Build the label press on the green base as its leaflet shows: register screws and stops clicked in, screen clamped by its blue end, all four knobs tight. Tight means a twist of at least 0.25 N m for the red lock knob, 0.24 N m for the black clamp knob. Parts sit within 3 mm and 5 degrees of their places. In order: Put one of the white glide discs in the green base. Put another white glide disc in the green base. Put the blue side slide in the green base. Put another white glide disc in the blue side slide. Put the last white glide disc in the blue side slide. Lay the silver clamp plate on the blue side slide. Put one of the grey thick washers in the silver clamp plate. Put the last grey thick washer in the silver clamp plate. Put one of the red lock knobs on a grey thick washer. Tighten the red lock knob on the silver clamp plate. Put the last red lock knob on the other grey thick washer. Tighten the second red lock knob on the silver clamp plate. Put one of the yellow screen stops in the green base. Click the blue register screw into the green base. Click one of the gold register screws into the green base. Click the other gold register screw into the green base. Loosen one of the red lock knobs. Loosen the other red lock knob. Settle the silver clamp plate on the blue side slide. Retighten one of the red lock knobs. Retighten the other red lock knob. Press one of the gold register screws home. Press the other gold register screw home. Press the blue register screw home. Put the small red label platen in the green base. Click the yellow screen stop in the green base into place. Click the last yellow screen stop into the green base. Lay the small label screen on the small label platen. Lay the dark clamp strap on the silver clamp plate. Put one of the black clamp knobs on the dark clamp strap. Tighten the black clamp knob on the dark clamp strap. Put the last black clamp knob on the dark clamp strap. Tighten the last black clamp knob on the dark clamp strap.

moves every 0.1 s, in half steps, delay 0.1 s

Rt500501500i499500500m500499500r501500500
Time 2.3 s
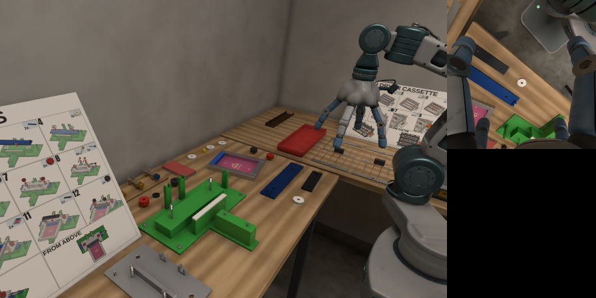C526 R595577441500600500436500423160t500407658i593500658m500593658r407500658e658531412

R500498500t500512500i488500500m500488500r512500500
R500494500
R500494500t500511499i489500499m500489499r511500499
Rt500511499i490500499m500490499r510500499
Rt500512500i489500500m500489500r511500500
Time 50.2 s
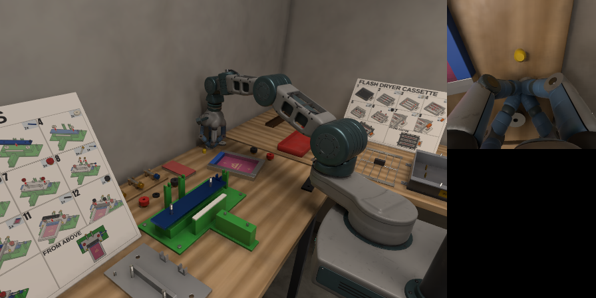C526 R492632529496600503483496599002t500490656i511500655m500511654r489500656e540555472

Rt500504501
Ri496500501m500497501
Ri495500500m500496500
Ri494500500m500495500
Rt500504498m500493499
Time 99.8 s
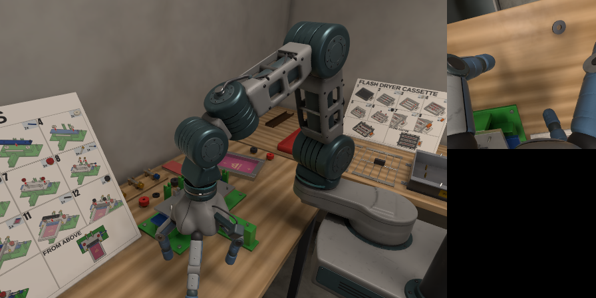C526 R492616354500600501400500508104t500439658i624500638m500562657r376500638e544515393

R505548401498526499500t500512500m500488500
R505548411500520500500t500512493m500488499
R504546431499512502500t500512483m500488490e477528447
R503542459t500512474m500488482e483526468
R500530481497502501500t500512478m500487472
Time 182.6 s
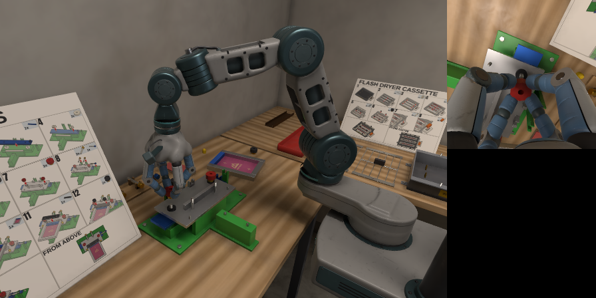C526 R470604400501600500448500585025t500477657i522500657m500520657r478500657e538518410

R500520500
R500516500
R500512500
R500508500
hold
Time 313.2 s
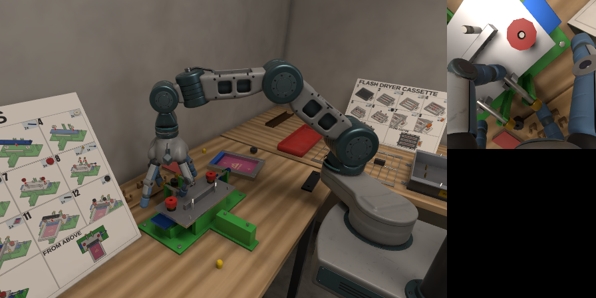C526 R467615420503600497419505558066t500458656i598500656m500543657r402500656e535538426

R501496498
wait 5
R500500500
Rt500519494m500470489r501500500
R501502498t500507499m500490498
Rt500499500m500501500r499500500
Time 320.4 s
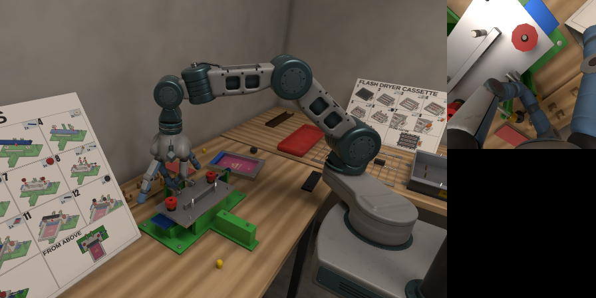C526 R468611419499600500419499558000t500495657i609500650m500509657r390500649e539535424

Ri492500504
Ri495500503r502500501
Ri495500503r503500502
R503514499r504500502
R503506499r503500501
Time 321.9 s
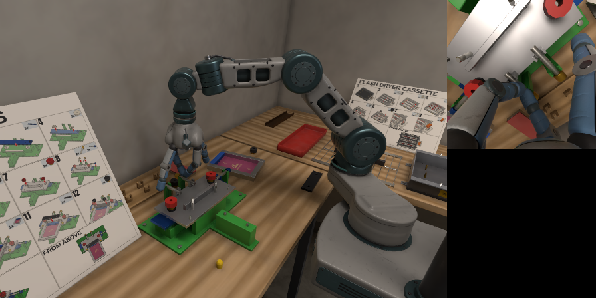C526 R476608430500600500419500558000t500495657i597500656m500509657r403500656e547532429

R502502504t500501499i507500496m500497498r492500496
Ri511500494m500497498r488500494
Ri511500494m500497498r489500494
R504498500i508500496r492500496
R517490504i505500497r495500497
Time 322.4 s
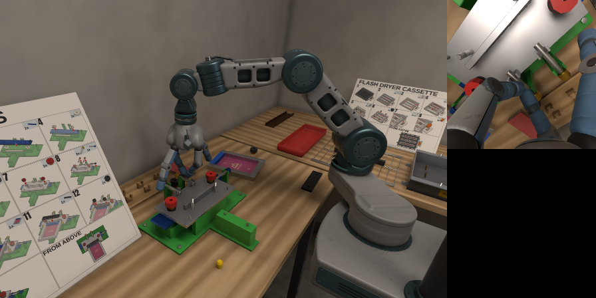C526 R477609431500600500419500558000t500494657i606500651m500510657r393500651e547532429

R532482506i503500498r497500498
R544474509t500501499i502500499
R546470510
R541474510
R530482505t500502499
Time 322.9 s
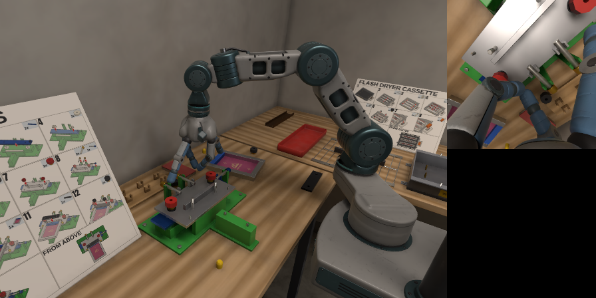C526 R486603433500600500419500558000t500493657i611500648m500510657r389500649e556527430

R515492503
hold
hold
hold
Rt500499500m500499500
Rt500482506i496500502m500517506r503500502
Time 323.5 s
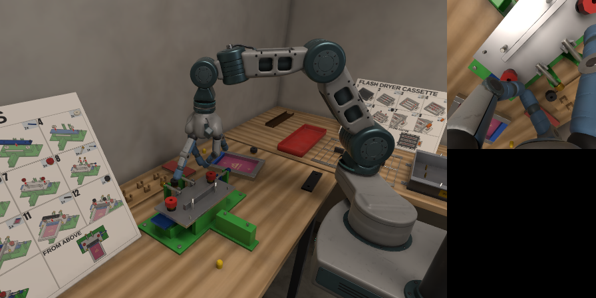C526 R489602434500600500419500558000t500493657i611500648m500510657r389500648e560525430

Rt500455510i490500506m500543509r510500506
Rt500427503i485500508m500566504r515500508
Rt500439497i486500507m500566496r514500507
Rt500464493m500545493
Rt500482494m500525493
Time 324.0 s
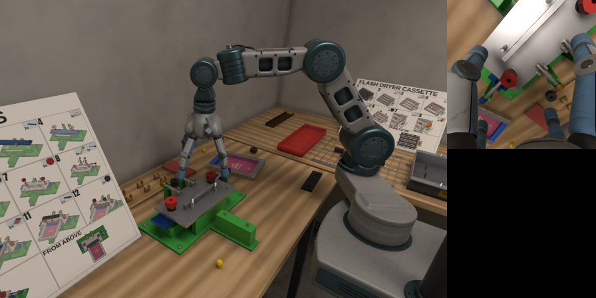C526 R489602434500600500419500558142t500418663i596500657m500578663r404500656e560525430

Rt500491496m500510496
hold
R504502500500498500500t500509499i490500500m500491499r510500500
R515504503500490500500t500512500i488500500m500488500r513500500
R523504505500484500500t500511500i489500500m500489500r511500500
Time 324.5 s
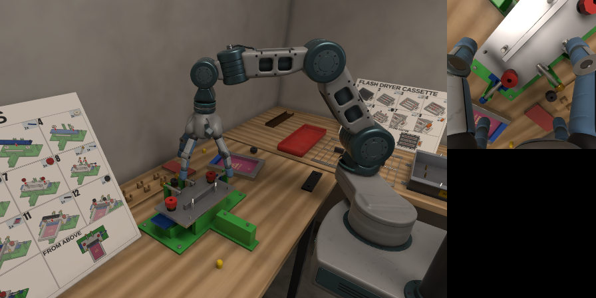C526 R489602434500600500418500557157t500412658i588500658m500589658r411500658e560525430

R527504506500482500500t500510499i490500499m500489499r511500499
R523504505500484500500t500510500i489500500m500489500r511500500
R512502503t500511500i489500500m500489500r511500500
Rt500511500i489500500m500489500r512500500
Rt500511500i489500500m500489500r511500500
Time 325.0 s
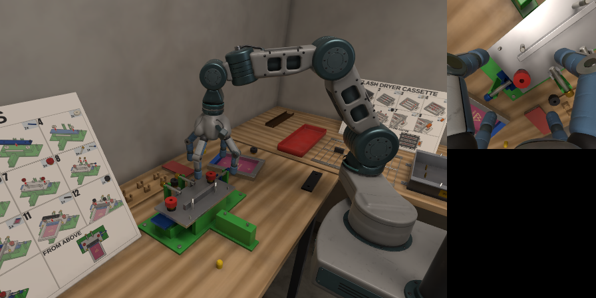C526 R495603435500600500411500546122t500430658i571500658m500571658r429500658e565523431

Rt500511500i489500500m500489500r511500500
Rt500511500i489500500m500489500r512500500
Rt500511500i489500500m500489500r512500500
Rt500512500i488500500m500488500r512500500
Rt500512500i488500500m500488500r512500500
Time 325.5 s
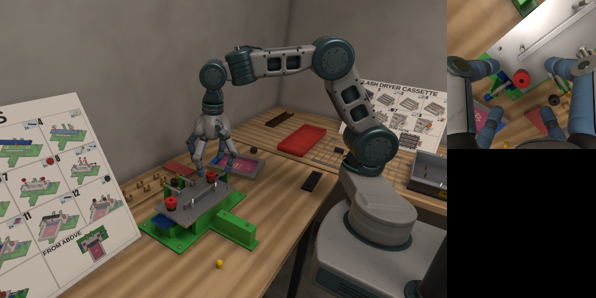C526 R494603435500600500412500547088t500448658i555500658m500555658r446500658e565523431

Rt500513500i488500500m500488500r512500500
Rt500513500i487500500m500487500r513500500
Rt500506500i488500500m500488500r511500500
Rt500504500i494500500m500494500r506500500
Rt500503499i498500499m500498499r502500499
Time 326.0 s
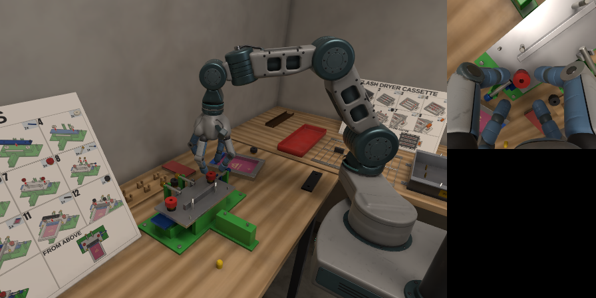C526 R494603435500600500412500547053t500465658i537500658m500537658r464500658e565523431

Rt500502500i497500500m500498500r502500500
Rm500498500
Ri498500500r501500500
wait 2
R500514500
R500530500
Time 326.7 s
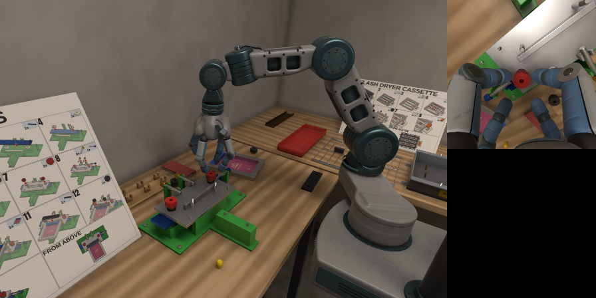C526 R494603435500600500412500547048t500467658i533500658m500534658r466500657e565523431

R500534500
R501528498
R501522498
R500516500499500502500
R501510503
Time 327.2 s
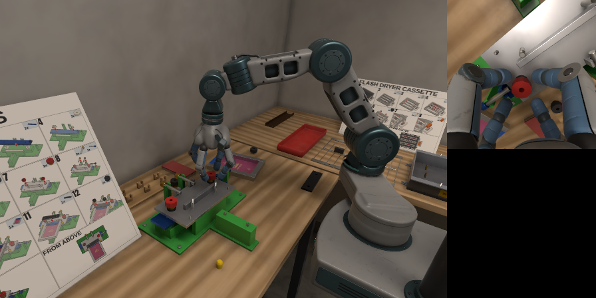C526 R495610435500600500411500547048t500467658i533500658m500534658r466500657e563525431

R502506501
hold
hold
Rt500506500i495500500m500494500r505500500
hold
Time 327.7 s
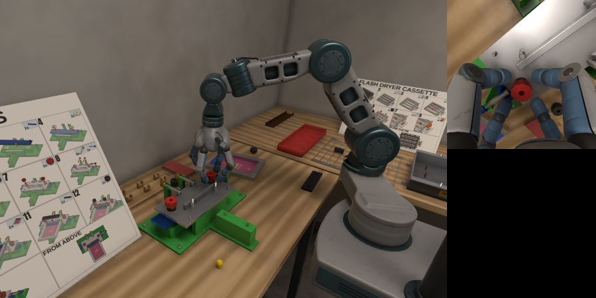C526 R495612435500600500411500547048t500467658i533500658m500534658r467500657e564525431

Rt500506500i495500500m500494500r505500500
Rt500506500i495500500m500494500r505500500
Rt500506500i495500500m500494500r505500500
Rt500506500i495500500m500494500r505500500
Ri495500500m500494500r505500500
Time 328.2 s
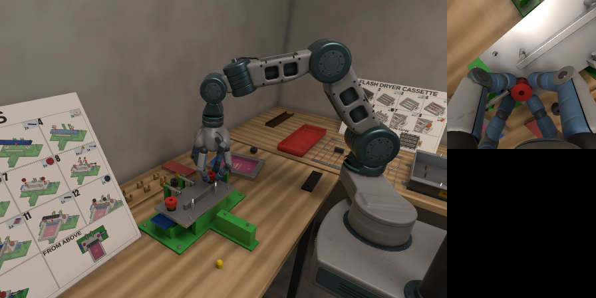C526 R495612435500600500411500547028t500477658i525500658m500524658r475500657e564525431

Rt500501499i495500500m500499499r505500500
Rt500504498i498500499m500497498r501500499
Rt500513494i485500493m500483492r514500493
Rt500522489i472500483m500469483r528500484
Rt500527484i463500475m500461474r536500476
Rt500527484i464500476m500462475
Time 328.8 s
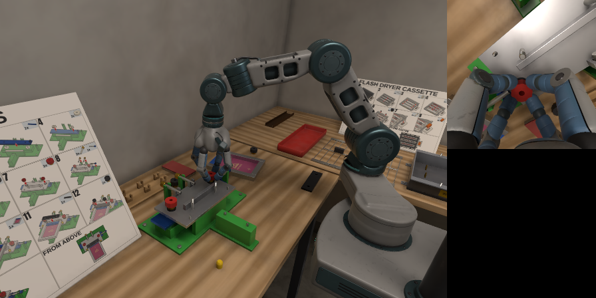C526 R495612435500600500412500547024t500479658i522500657m500522657r479500657e564525431

hold
Rt500526485
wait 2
R499500502500476500500
R499500502500450500500e503506499
R499500502500434500500
R500500500500426500500
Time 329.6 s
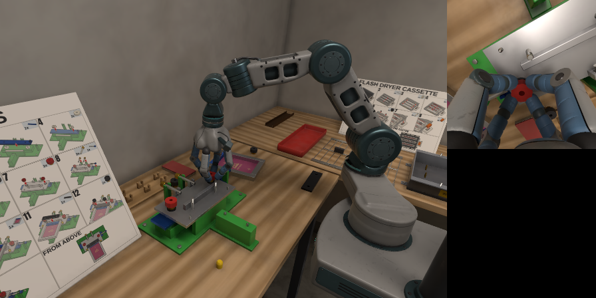C526 R495612435500600500403500526023t500480657i521500657m500522657r479500657e564526431

R499500502500416500500
R500498500500408500500
R500498500500400500500
R500500500500398500500e496504500
R500498500500400500500
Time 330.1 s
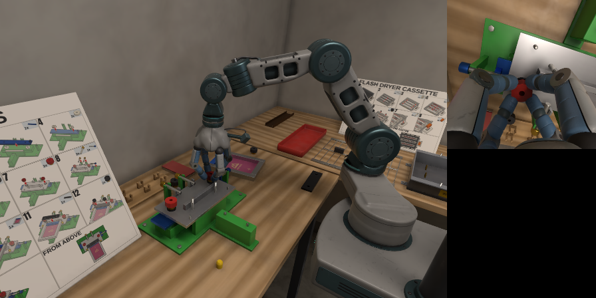C526 R495612435500600499415499447023t500480657i521500657m500522657r479500657e564525431

R500498500500408500500
R500500500500442500500
hold
hold
hold
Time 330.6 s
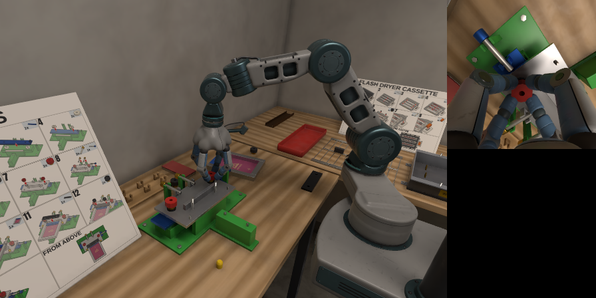C526 R495612435500600499454499411023t500480657i521500657m500522657r479500657e563525431

Rt500514493i481500490m500479489r519500490
Rt500501500i501500500m500501500r499500500
R500498500t500498500i502500500m500502500r498500500
Rt500496500i504500500m500504500r496500500
Rt500490500i509500500m500508500r491500500
Rt500490499i509500500m500508499r491500500
Rt500494499i505500500m500505499r495500500
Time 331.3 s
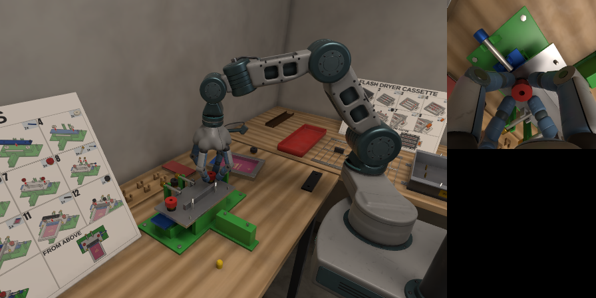C526 R495612435500600499454499411038t500471658i528500657m500529658r472500657e563525431

Rt500499500m500501500
hold
hold
R499488497
R496470495
R482458476500504500500
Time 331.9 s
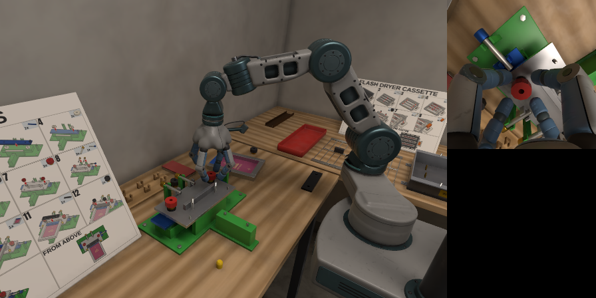C526 R494610435500600499453499411044t500469658i532500657m500531658r468500657e564525431

R461460446501510498500
R442472420501518498500t500498500i502500500m500502500r498500500e449514469
R430486405500526500500e435524465
R429496404500528500500m500502500e431526460
R431502408502524501500
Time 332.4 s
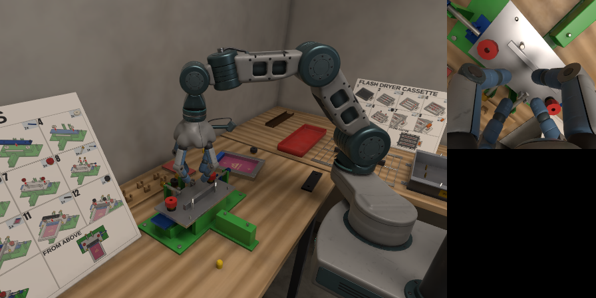C526 R482602417500600500440500420047t500467658i533500657m500533658r467500657e554527425

R442506420502516501500
R458504440499508502500
R475502465
R487500487
R497500498
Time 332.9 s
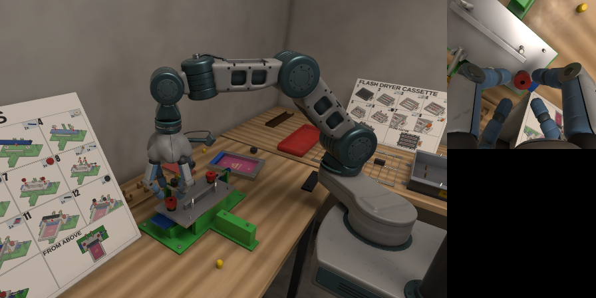C526 R470603400500600500432500426048t500467658i534500657m500533658r467500657e540531416

hold
R502500501500500500500
hold
hold
R500514500
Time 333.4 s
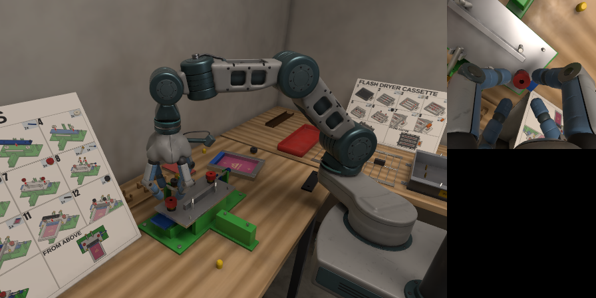C526 R470603400500600500432500426048t500467658i534500657m500533658r467500657e540532416

R500528500
R500532500
R500528500
R502522501
R500516500
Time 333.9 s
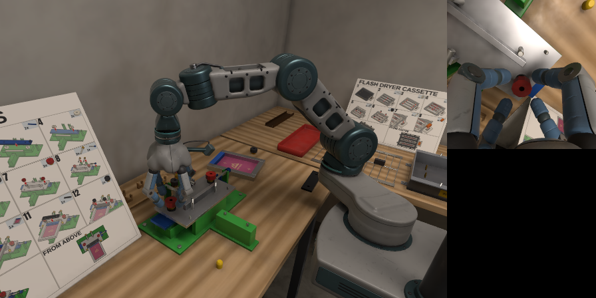C526 R470610400500600500432500426048t500467658i534500657m500533658r467500657e539533416

R500510500
R500506500
hold
hold
Rt500505500i495500500m500494500r504500500
hold
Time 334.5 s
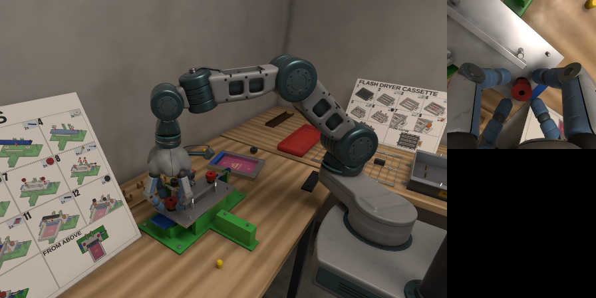C526 R470612400500600500432500426048t500467658i534500657m500533658r467500657e539534416

Rt500505500i495500500r504500500
Rt500505500i495500500m500494500r504500500
Rt500505500i495500500m500494500r504500500
Rt500505500i495500500m500494500r504500500
Rt500505500i495500500m500494500r504500500
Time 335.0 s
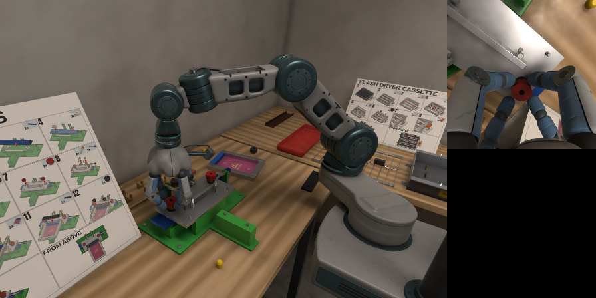C526 R470612400500600500432500426031t500475658i526500657m500525658r472500657e539534416

Rt500501500i495500500m500499500r504500501
Ri500500499m500500499r504500500
Ri501500499r505500500
Rt500507497i490500496m500489496r507500497
Rt500516493i476500489m500475489r520500490
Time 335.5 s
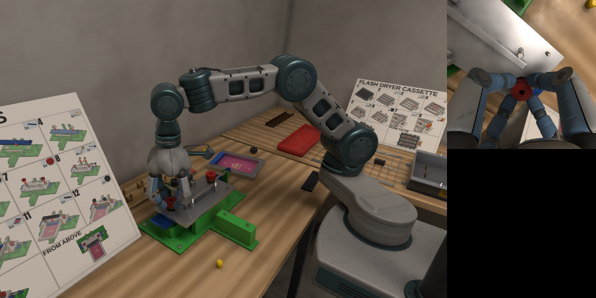C526 R470612400500600500432500426029t500476658i525500657m500524658r477500658e539534416

Rt500520490i470500484m500470484r526500485
Rt500521488i468500481m500468480r529500482
Rt500523487i466500479m500465478r532500480
Rt500525485i463500475m500462474r534500476
Rt500525486i463500476r534500477
R500500500500496500500
R500500500500476500500
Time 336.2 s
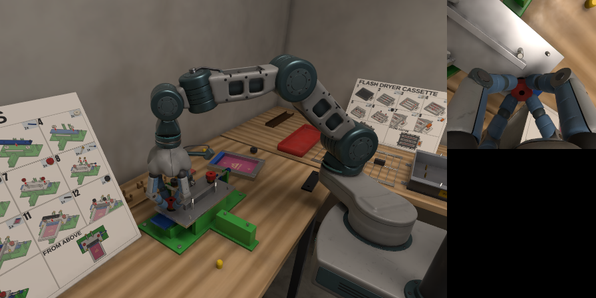C526 R470612400500600500432500427024t500479657i522500657m500521658r479500657e539534416

R500500500500452500500
R500500500500436500500
R500500500502426501500e504506498
R500500500502416501500
R500498500500408500500
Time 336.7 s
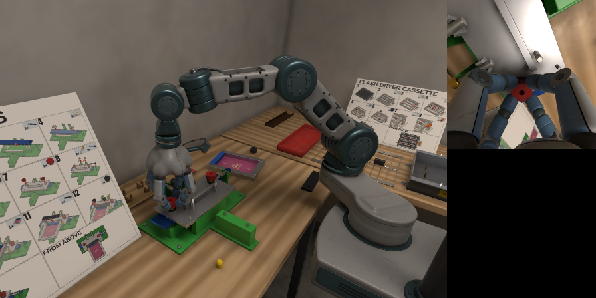C526 R470612400500600500476500403024t500479657i522500657m500521658r479500657e539534416

R500498500500400500500t500522488i466500479m501465478r531500480
R500498500500398500500t500517491i473500485m501472484r525500486
R502498501500400500500t500520490i469500482m501468481r528500483e502506501
R502500501500408500500t500522488i466500479m501465478r531500480
R502500501499444502500t500525486i463500475m501462474r534500476
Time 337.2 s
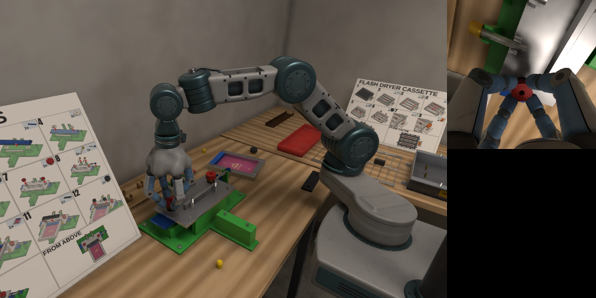C526 R470612400501600500561499421024t500479657i522500657m500522658r479500657e539534416

R502500501500480500500i463500476m501462475
Rt500522488i466500479m501465478r532500480
Rt500523487i465500477m501464476r533500478
Rt500519490i471500483m501470482r527500483
Rt500507497i490500495m500489495r510500495
R502498501t500499500i501500500m500501500r499500500
Rt500497500i503500500m500503500r497500500
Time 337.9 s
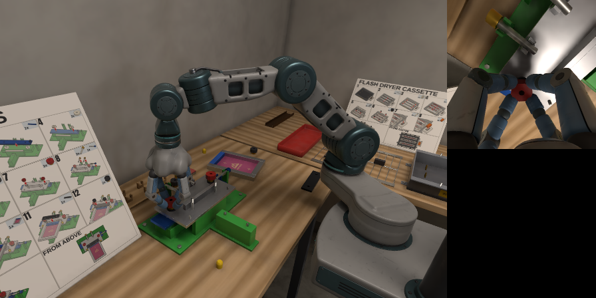C526 R470612400500600500574499432025t500478657i522500657m500522658r478500657e539535416

Rt500495500i505500500m500505500r496500500
R500500500t500491500i509500500m500509499r491500500
Rt500493500i507500500r492500500
Ri504500500m500504500r495500500
Rm500501500r499500500
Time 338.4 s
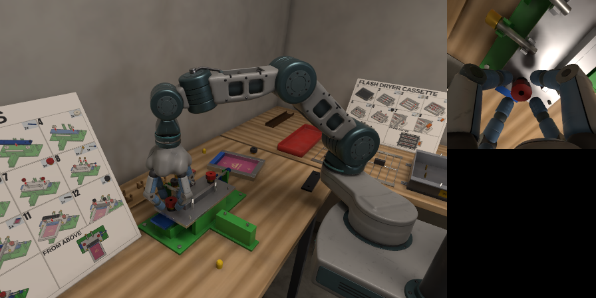C526 R470612400500600500573499432044t500469657i531500657m500531657r469500657e539535416

hold
R500496500
R502478501500504500500
R508460505500512500500
R529456518502536501500
R549464534500560500500t500504500i495500500m500495500r504500500
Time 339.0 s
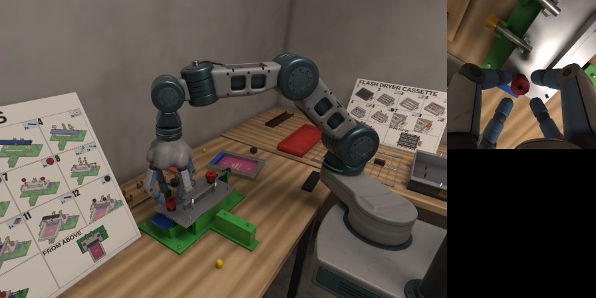C526 R471606401500600500568500427045t500468657i531500657m500532657r468500657e540533416

R562480545500574500500
R565496547500572500500t500504500r504500500
R559504538500552500500t500505498i492500497m500491497r508500497
R545504529501528498500t500500501i499500500m500499500r501500500e545492512
R524504518499510497500t500505498i491500496m500491496r509500497
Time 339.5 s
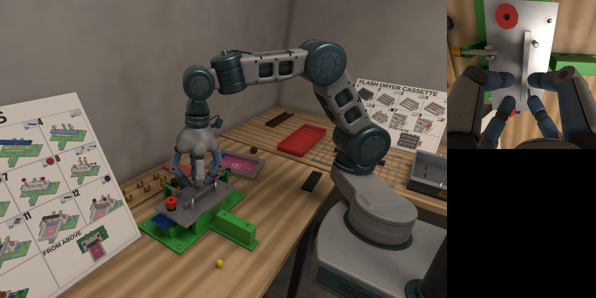C526 R487603412499600500519500402031t500474656i524500656m500524656r475500656e556525422

Rt500498501i502500501m500502501r497500501
Rt500499501i503500502m500503502r497500502
R500500500500500500500m500505502r496500502
Ri503500501
R500502500
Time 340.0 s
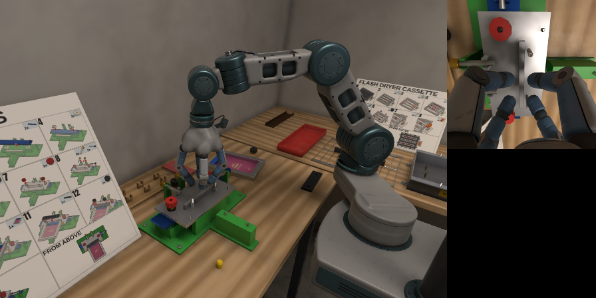C526 R489603413500600500517500401033t500473658i525500658m500525657r474500657e559525423

R500518500
R501534498
R501540498
R500536500
R500528500
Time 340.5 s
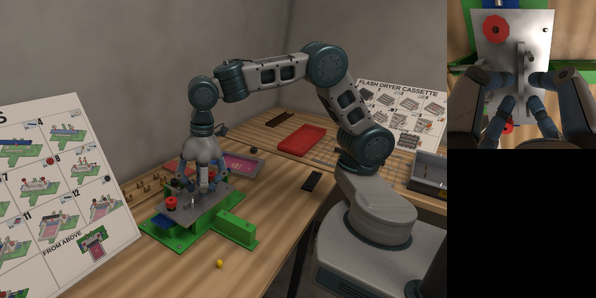C526 R489610413500600500517500401034t500473658i527500657m500526657r474500657e558526423

R500520500
R500512500
R502508501
hold
hold
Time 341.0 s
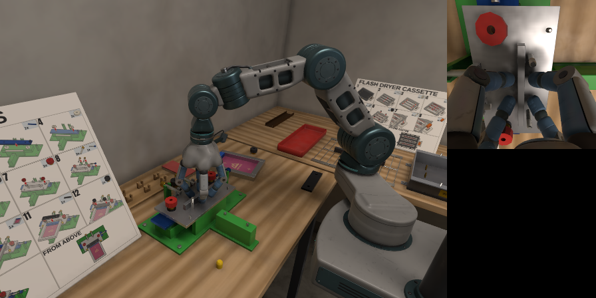C526 R489615413500600500517500401034t500473658i527500657m500526657r474500657e557528423

hold
Rt500506500i495500500m500495500r505500500
hold
Rt500506500i495500500r505500500
Rt500506500i495500500m500495500r505500500
Rt500506500i495500500m500495500r505500500
Rt500501499i495500500m500495500r505500500
